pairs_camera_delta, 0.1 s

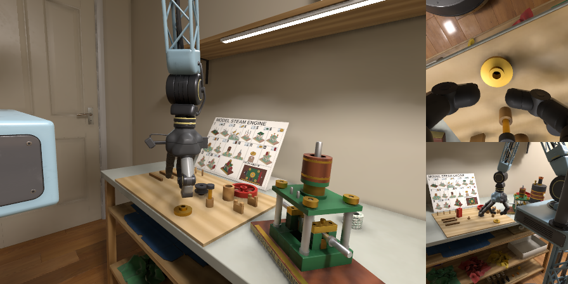R -83 136 582, -4 99 13, -29 -14 95, 27, tips 0 -31 160, 30 123 159, 0 19 157, -30 122 159. Camera 1096, 5 -99 -15

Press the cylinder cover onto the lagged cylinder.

position x=+0 y=+8 z=+1 grip=+8 thumb thumb_x=+0 thumb_y=+1 thumb_z=-2 index index_x=+0 index_y=+2 index_z=-2 middle middle_x=+0 middle_y=+8 middle_z=+4 ring ring_x=+0 ring_y=+3 ring_z=-2
